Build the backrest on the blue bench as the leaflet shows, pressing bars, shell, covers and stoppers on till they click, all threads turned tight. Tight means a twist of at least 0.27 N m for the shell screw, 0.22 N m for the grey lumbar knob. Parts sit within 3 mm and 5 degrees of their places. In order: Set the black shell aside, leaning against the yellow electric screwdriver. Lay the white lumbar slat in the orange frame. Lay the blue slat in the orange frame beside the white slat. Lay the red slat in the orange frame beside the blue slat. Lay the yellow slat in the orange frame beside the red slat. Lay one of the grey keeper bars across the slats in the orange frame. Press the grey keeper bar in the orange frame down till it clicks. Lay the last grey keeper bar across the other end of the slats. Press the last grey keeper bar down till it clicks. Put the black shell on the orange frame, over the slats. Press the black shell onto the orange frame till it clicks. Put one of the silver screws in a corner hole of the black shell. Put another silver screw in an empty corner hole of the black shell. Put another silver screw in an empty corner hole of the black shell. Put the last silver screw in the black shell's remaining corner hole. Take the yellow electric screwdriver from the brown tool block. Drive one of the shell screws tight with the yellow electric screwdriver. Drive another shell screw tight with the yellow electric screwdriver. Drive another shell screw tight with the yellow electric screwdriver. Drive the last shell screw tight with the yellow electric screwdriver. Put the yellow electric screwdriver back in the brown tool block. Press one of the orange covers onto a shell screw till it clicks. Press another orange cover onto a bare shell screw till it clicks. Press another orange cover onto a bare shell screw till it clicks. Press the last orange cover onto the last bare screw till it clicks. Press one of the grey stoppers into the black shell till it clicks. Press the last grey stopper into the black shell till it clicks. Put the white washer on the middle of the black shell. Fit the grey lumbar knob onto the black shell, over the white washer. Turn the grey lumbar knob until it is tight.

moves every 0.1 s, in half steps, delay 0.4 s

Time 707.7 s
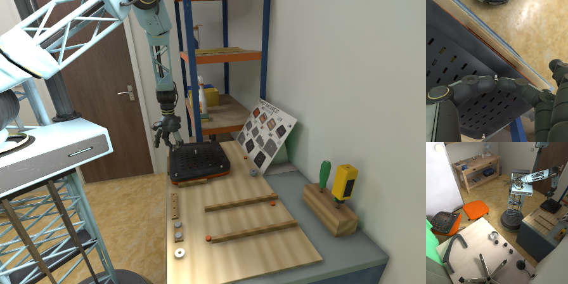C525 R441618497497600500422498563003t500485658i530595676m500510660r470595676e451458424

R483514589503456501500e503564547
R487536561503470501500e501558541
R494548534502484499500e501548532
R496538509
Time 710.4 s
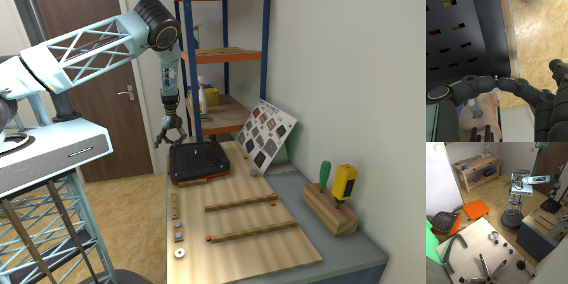C525 R437628528495600501400495508003t500485658i530595676m500510660r470595676e456484440

R499506498t500502499m500498499
Rt500499500m500501500
hold
Rt500498500m500501500
Rt500497500i500509496m500504500r500508496
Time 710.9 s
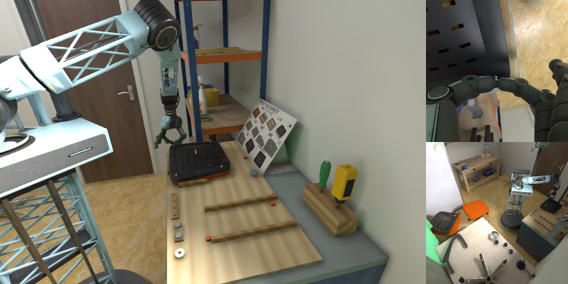C525 R436628527495600501400495508003t500485658i530595676m500510660r470595676e456485440

Rt500494500i500517491m500507500r500518490
Rt500494500i500517491m500508500r500520488
Rt500496500i500516489r500519488
Ri500514489r500513490
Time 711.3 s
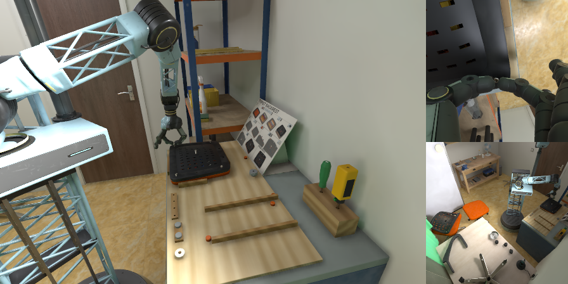C525 R436629527495600501400495508004t500484658i530595676m500511661r470595676e456485440

Ri500512491r500509493
Rr500504496
Ri500504497
Rr500504496
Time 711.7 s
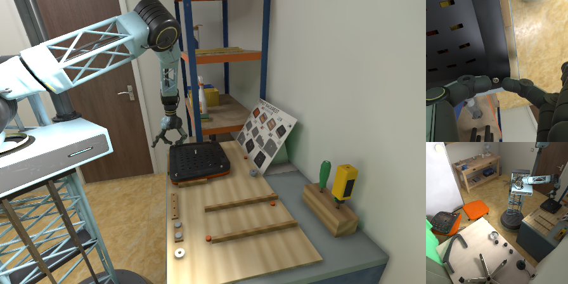C525 R436629527495600501400495508017t500478658i530612667m500519661r470615665e456485440

Rr500503497
Rr500503497
hold
hold
R500470500r500503497
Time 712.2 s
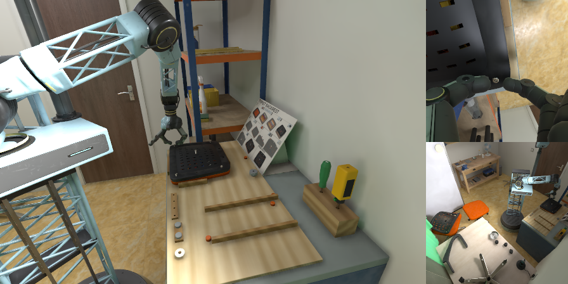C525 R436629527495600501400495508019t500478658i530625657m500520661r470620661e456485440

R500446500
R500452500r500503497
R501482497r500503497
R500500500r500503497
hold
Rr500505496
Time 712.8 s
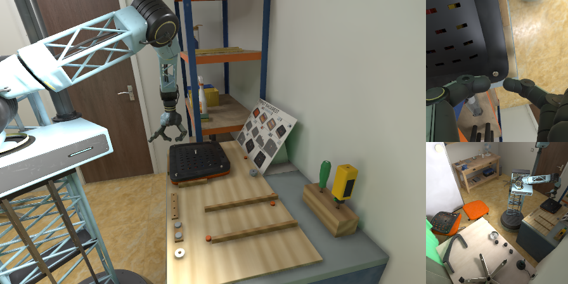C525 R437622528495600501400495508019t500478658i530625657m500520661r470618663e456481439

Rt500498502m500503502r500504497
Rt500484514m500517513r500508493
Rt500461521m500543520r500505496
Rt500443517m500558516r500505496
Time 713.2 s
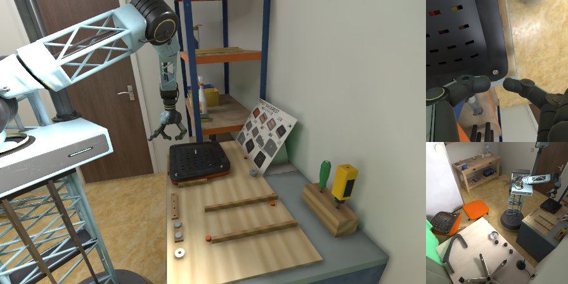C525 R437621527495600501400495508019t500478658i530625657m500520661r470615665e455480438

Rt500447507m500553505r500505496
Rt500462498m500533497
Rt500479496m500515497
hold
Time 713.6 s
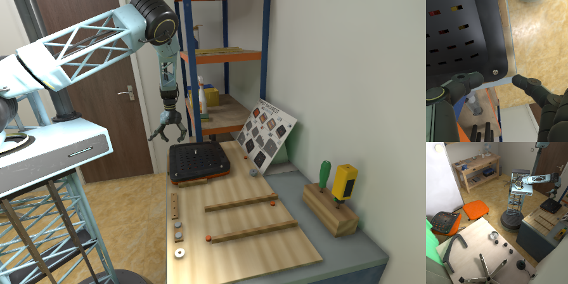C525 R437621527495600501400495508067t500457675i530625657m500546678r470621660e455480438

hold
R524492478500504500500t500502499m500496500
R551484456500508500500t500506499m500492500
R575478434500512500500t500509499m500489500
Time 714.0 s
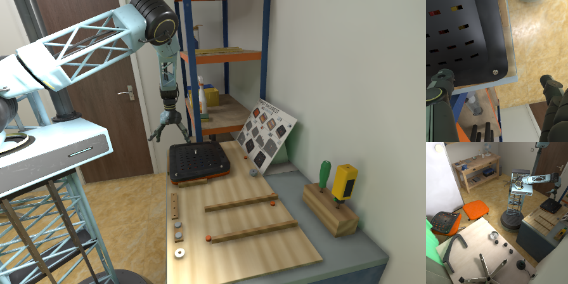C525 R437621527495600501400495508152t500411677i530625657m500589678r470624657e455480438

R583476428500514500500t500510499m500489499
R587478423499516498500t500510500m500489500e530474422
R588476422497518499500t500508500m500490500
R588476422498520501500t500507500m500490500
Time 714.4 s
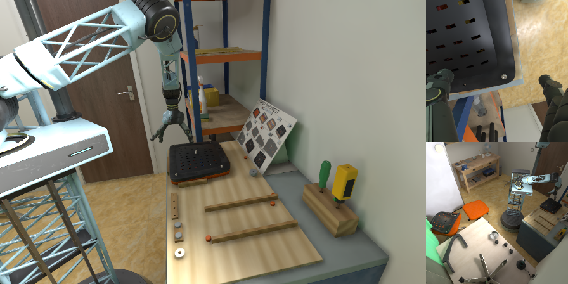C525 R443619522495600501401495512149t500413676i530625657m500584679r470625657e457478434

R589474426498520501500t500506500m500489500
R588476425499520498500t500507500m500489500
R587476423499520498500t500507500m500488500
R587476423499522498500t500508500m500488500
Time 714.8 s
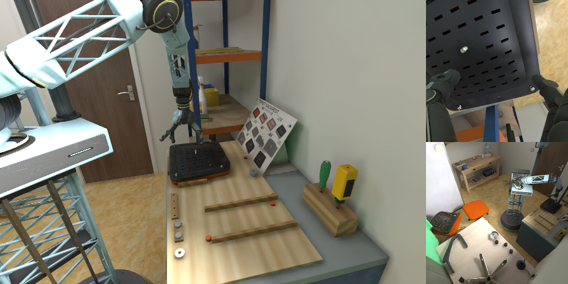C525 R460615506496600501403496523125t500423676i530625657m500571678r470625657e463472418

R587476423497522499500t500508500m500488500
R588476425497522499500t500509500m500489500e511490433
R588476425498524501500t500509500m500489500
R588476425500524500500t500509500m500495500
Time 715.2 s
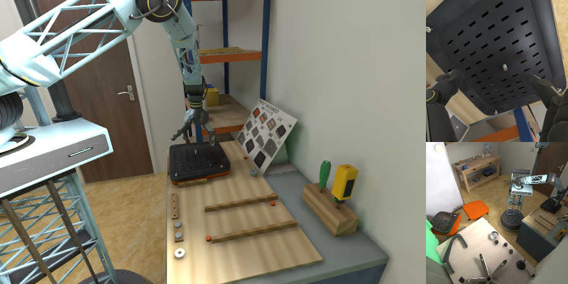C525 R478610491497600502407496537104t500431676i530625657m500558678r470625657e465467404

R587476423499524498500t500510500m500495500
R586474426499524498500t500510500m500496500
R586476426499524498500t500509500m500496500
R588478425499524498500t500510500
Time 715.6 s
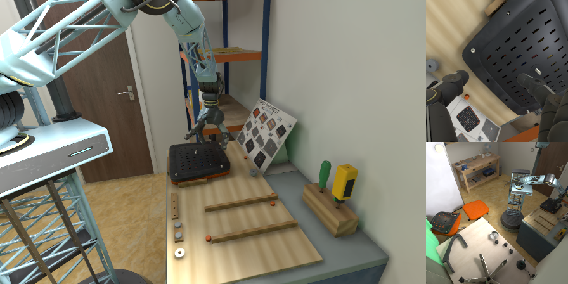C525 R495605475496600501415496552082t500440676i530625657m500545678r470625657e467465390

R588476425497524499500t500500499
R586476426497524499500t500503499i500499501m500493499r500498502
R586476426499524498500i500500499m500499500r500499500e505510457
R587478423499526498500t500505500
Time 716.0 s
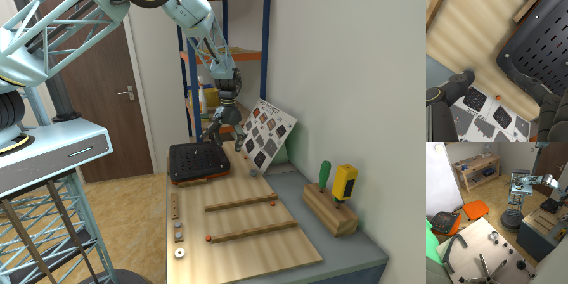C525 R513600459498600502424497565068t500450676i530625657m500541678r470625657e467463379

R587476423500524500500t500505500i500501499r500500499
R586476426499524498500t500501500
R586476426499524498500t500503500i500503497m500495499r500504496
R586476426499522498500i500504496m500501500r500505496
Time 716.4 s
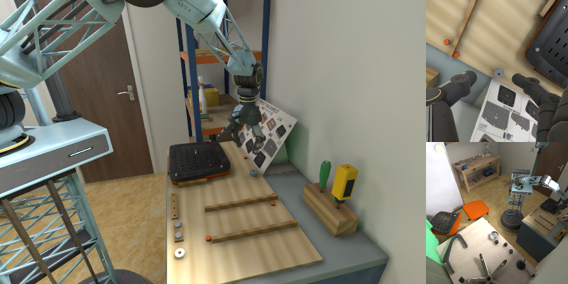C525 R530595444498600501437498577061t500453676i530623659m500537678r470623659e468464370

R587476423499522498500
R587476423499522498500
R588476425499520498500r500504496
R588476425499520498500e520542486
